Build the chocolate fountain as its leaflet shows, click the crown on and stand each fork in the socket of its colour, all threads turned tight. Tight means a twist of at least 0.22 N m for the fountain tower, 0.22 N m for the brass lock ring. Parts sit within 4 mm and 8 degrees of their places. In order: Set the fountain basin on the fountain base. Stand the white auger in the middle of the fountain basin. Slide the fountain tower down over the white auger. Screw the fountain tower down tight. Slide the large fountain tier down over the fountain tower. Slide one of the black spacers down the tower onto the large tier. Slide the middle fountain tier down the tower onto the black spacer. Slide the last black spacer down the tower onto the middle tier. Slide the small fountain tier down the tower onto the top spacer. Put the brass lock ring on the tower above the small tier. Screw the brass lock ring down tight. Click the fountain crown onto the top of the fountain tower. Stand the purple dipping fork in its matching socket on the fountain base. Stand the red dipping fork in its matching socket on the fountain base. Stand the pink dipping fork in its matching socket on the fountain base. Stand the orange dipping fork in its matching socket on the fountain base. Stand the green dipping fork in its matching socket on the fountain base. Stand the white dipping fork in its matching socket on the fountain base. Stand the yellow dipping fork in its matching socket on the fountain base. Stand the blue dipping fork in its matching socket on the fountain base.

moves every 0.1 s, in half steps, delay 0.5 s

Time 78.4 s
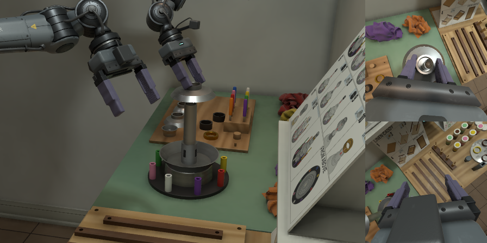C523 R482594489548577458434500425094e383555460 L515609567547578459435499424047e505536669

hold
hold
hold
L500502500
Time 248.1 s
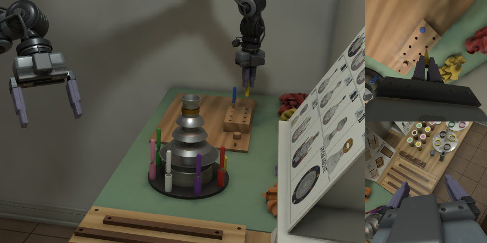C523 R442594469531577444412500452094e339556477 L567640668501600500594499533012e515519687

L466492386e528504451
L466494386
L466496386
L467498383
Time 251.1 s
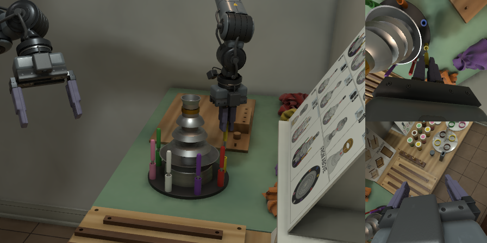C523 R442594469531577444412500452094e339555477 L539643573500600500594500533012e528531632

L497538499
L502536499
L500530500
L499520498
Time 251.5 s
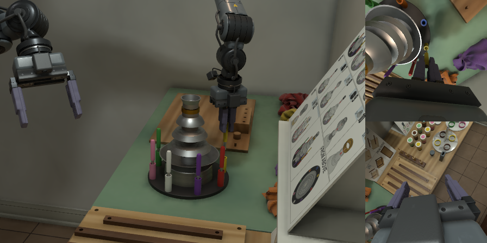C523 R442594469531577444412500452094e339555477 L539645573500600500594500533012e528532631

hold
hold
hold
L501500502500500500517
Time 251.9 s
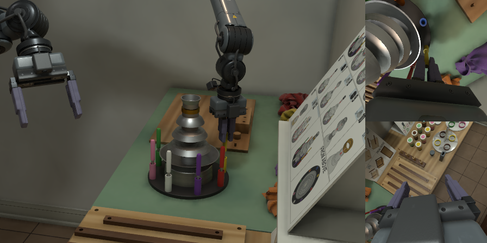C523 R442594469531577443412500452094e339555477 L539652573500600501594500533012e526536629

hold
L500500500
Le501494497
hold
hold
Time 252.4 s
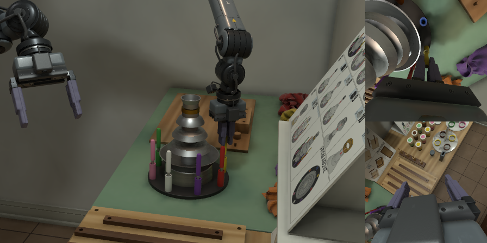C523 R442594469531577444412500452094e339555477 L539654573500600500594500533012e526537628

hold
hold
hold
hold
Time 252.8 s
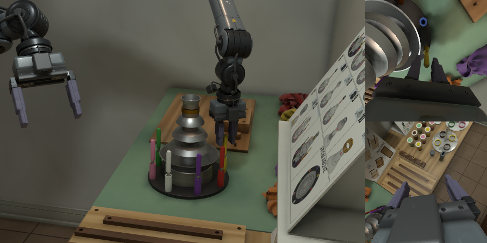C523 R442594469531577444412500452094e339555477 L539654573500600500594500533029e526537628

L500480500
L500460500
L503456505
L502464513
L506470537500502500500
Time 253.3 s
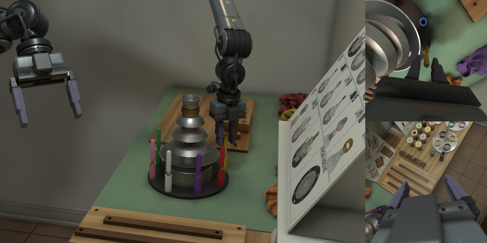C523 R442594469531577444412500452094e339555477 L539654573500600500594500533029e526537628

L511476566500504500500e508472565
L515484597500506500500e504470584
L519486615498506501500e498470598
L522490625501508502500
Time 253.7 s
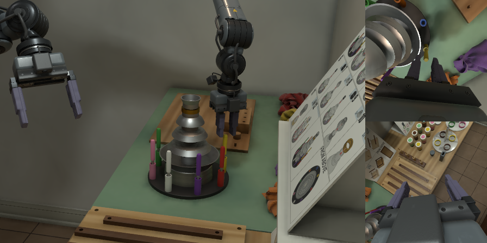C523 R442594469531577444412500452094e339555477 L539645574500600500594500533029e528532632

L522494625500510500500
L519496624500510500500
L521498627500512500500
L522498627500512500500
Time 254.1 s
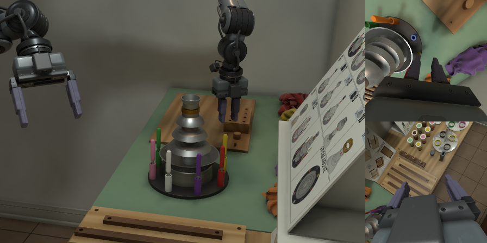C523 R442594469531577444412500452094e339555477 L543641594500600500596500529029e528525650

L522498625500510500500e465480572
L520500626500510500500e466480563
L522500625500510500500e460490561
L520502626500510500500e457498558
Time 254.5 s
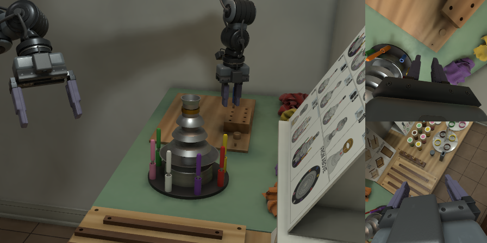C523 R442594469531577444412500452094e339556477 L547640622500600500598500521029e523521672

L519502624500508500500
L519500615500506500500
L518500598500504500500
L512500572
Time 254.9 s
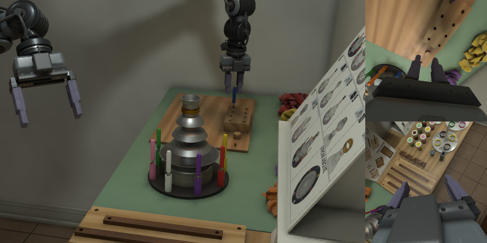C523 R442594469531577444412500452094e339555477 L552640651500600500599500513029e514518688

L506500546
L504500522
hold
hold
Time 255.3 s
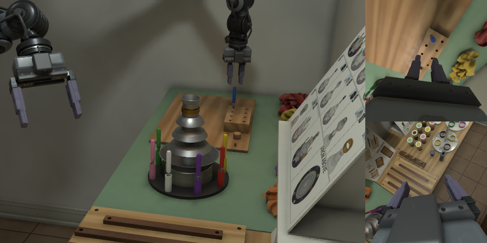C523 R442594469531577444412500452094e339555477 L556640676500600499600500508029e507517696

hold
hold
L497520499
L497540499
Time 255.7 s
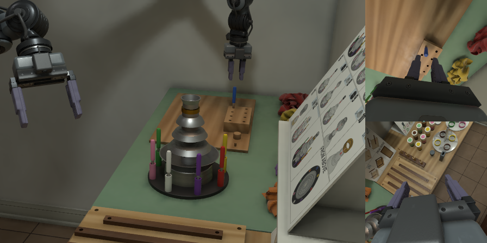C523 R442594469531577444412500452094e339555477 L557640683500600499600500508029e506517697

L499550498
L500552500
L500544500
L500528500
L500514500
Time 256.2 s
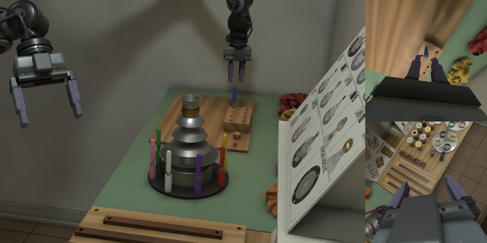C523 R442594469531577443412500452094e339555477 L557644682500600500600500508029e508519695

L500504500
hold
L502498499500502500471
hold
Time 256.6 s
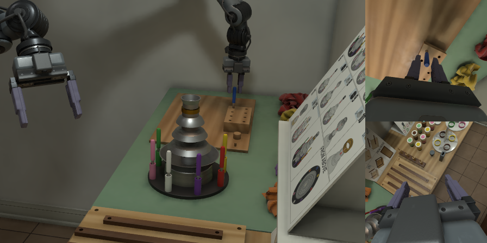C523 R442594469531577443412500452094e339555477 L557654682500600499600500508029e511524690

hold
hold
hold
hold
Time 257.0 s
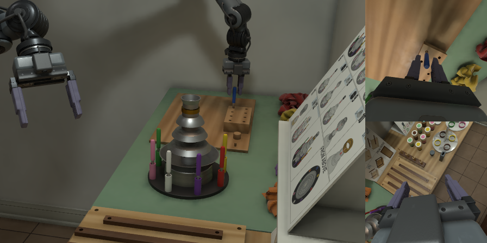C523 R442594469531577444412500452094e339555477 L557654682500600500600500507029e511525690

hold
hold
L500480500
L501458502
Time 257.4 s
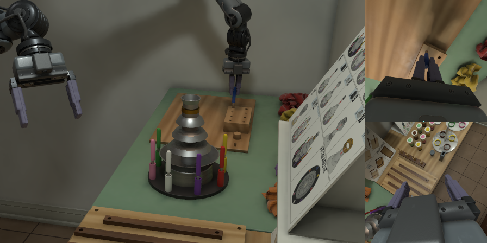C523 R442594469531577444412500452094e339555477 L557654682500600500600500507012e511525690

L501446502
L497446499
L495454485500502500500
L489466463500504500500
L479476432500508500500e501486502
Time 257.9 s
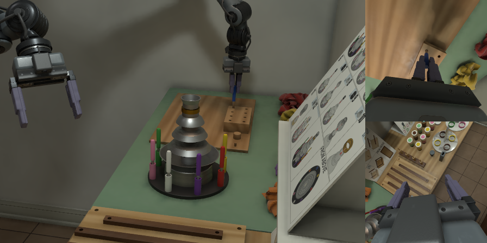C523 R442594469531577444412500452094e339555477 L557649682500600500600500507012e510522693

L470480408500512500500e508488494
L463484389500518500500
L461488381501522502500
L462490378501524502500
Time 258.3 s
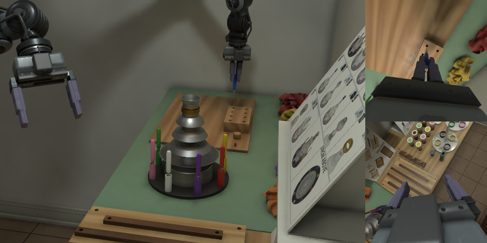C523 R442594469531577444412500452094e339555477 L555639678500600500600500505012e506517698

L460494377500524500500
L460496377498524501500e544506439
L460498377499524503500
L461498377500524500500
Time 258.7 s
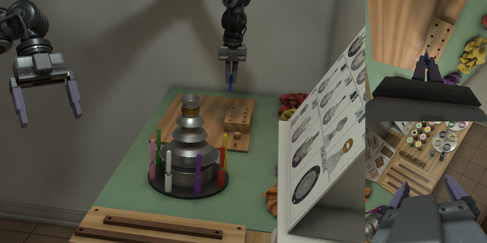C523 R442594469531577444412500452094e339556477 L548635655500600500600500492012e509516694

L460502379500522500500
L461506381500520500500
L463508385500516500500e533514400
L468514404500512500500
